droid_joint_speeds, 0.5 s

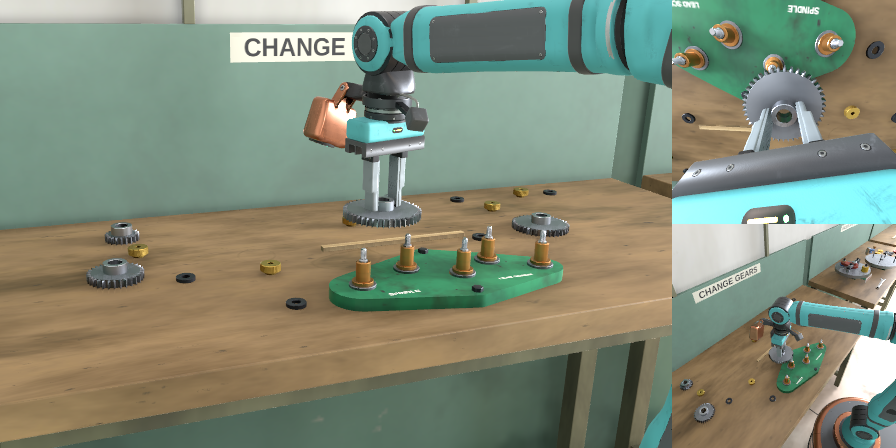R joints -8 -12 108 0 84 1, 527 63 112, 0 0 -100, -13 99 0, 33. Base. Camera -344 660 408, 82 -49 -30, -51 -86 2

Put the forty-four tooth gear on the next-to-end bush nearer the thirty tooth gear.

[0.02, -0.10, 0.11, 0.00, -0.01, 0.08, 0.79, 0.000, 0.000, 0.000]
